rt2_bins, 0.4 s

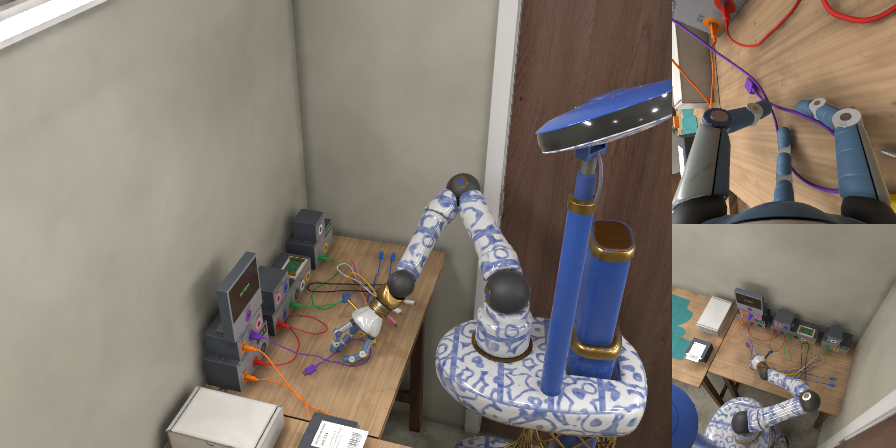R 488 67 861, 60 43 -67, -55 -38 -74, 33, tips 0 -25 146, 21 12 146, -21 12 146. Base. Camera 140 1453 2189, 20 -82 -54, -98 -21 -4

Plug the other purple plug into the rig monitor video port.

0 128 128 133 128 128 128 195 128 128 128 128 128 128 128 128 128 128 128 128
